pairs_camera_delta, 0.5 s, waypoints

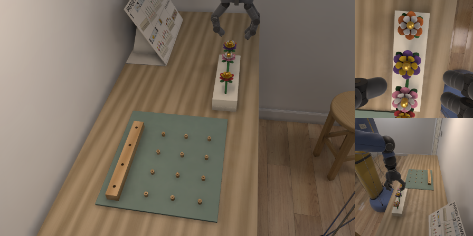R 205 -309 1109, 6 71 70, 98 8 -16, 69, tips 0 -45 171, 15 46 174, -15 47 175. Base. Camera 817, -6 -70 -71

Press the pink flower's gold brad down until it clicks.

position x=-1 y=-94 z=+15 rotation rx=+0.0 ry=+0.3 rz=-0.3 grip=+30 thumb thumb_x=+0 thumb_y=-16 thumb_z=+5 index index_x=+0 index_y=+15 index_z=+3 middle middle_x=+0 middle_y=+14 middle_z=+3 | base forward=+0 left=+1 turn_left=+0.0
